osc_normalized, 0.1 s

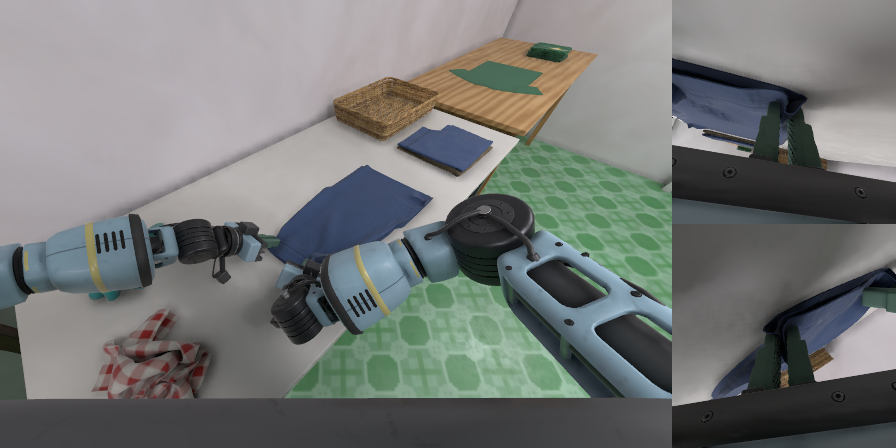R 496 66 19, 80 2 -60, 24 90 35, 8. L 571 171 20, 52 -49 -70, 65 76 -6, 10. Base. Head 0 50. Camera 190 -1 543, 64 0 -76, 0 -100 0

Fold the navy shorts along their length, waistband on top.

[0.000, 0.000, 0.000, 0.000, 0.000, 0.000, 0.88, 0.000, 0.000, 0.000, 0.000, 0.000, 0.000, 0.86, 0.000, 0.000, 0.000, 0.000, 0.000]
